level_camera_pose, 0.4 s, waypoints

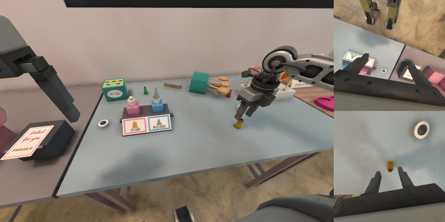R 306 308 318, 0 100 0, 94 0 33, 47. L -212 124 115, 0 100 0, -96 0 -28, 110. Base. Head -16 42. Camera 379, 0 67 74, 100 0 0
R576577330500600500594500533047 L447531279500600500404500472110 B500500500 E500500

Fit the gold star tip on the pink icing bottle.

R577590329
